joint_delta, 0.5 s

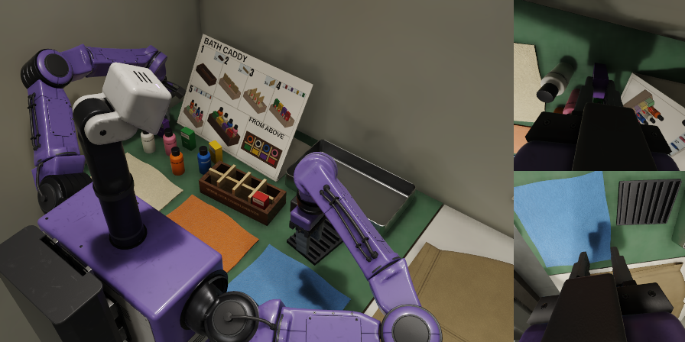R joints 111 65 93 131 -25 -126 21, 357 -206 162, 0 0 -100, 100 1 0, 39. L joints 147 44 6 86 114 75 -109, 520 458 68, 0 0 -100, 100 2 0, 23. Torso joints 609. Base. Camera -251 -552 1062, 55 45 -70, 63 -78 0

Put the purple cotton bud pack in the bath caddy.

L570465490469505608436494 B500500500
